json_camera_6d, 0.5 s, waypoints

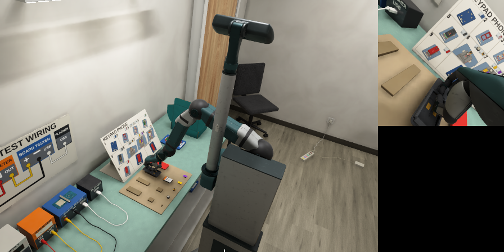R -238 275 1595, -9 82 57, -87 -34 34, 0, tips 18 36 106, 19 55 108, 6 43 67. Base. Camera 1150, 9 -83 -55
{"arm": {"position": [-0.238, 0.275, 1.595], "rotation": [-0.476, 0.464, -0.747, -0.874, -0.341, 0.345], "gripper": 0.000, "thumb": [0.018, 0.036, 0.106], "index": [0.019, 0.055, 0.108], "middle": [0.006, 0.043, 0.067]}, "base": [0.000, 0.000, 0.000]}

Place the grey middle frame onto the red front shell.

{"arm": {"position": [-0.237, 0.266, 1.589], "rotation": [-0.476, 0.465, -0.746, -0.874, -0.340, 0.346], "gripper": 0.000, "thumb": [0.019, 0.041, 0.103], "index": [0.020, 0.049, 0.105], "middle": [0.006, 0.045, 0.063]}, "base": [0.000, 0.000, 0.000]}
